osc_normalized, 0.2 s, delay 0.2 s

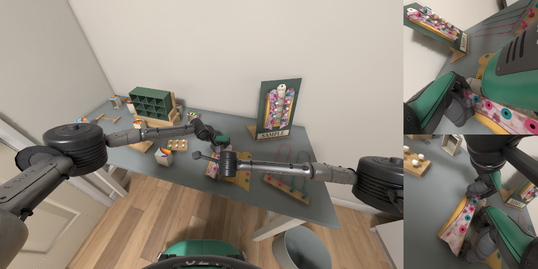R 413 -86 3, -7 3 -100, 95 -32 -7, 31, tips 15 15 108, 16 79 108, 6 43 74, -10 40 66, -21 39 59. L 523 -91 8, 4 -2 -100, -50 86 -4, 0, tips 13 -36 100, 19 -55 110, 6 -44 66, -10 -42 59, -21 -41 53. Base. Head 0 41. Camera 116 2 538, 70 0 -72, 0 -100 0

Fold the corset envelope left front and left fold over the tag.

[0.000, 0.000, 0.000, 0.000, 0.000, 0.000, 0.23, 0.000, 0.000, 0.000, 0.000, 0.000, 0.000, 0.000, 0.000, 0.000, 0.000, 0.000, 0.000, 0.000, 0.000, 0.000, 0.011, -0.011, 0.024, 0.000, 0.000, 0.000, 0.99, -0.009, -0.011, -0.013, 0.000, -0.016, 0.014, 0.000, -0.002, -0.014, 0.001, -0.001, -0.009, -0.004, 0.000, -0.010, 0.000, 0.000, 0.000, 0.000, 0.000]
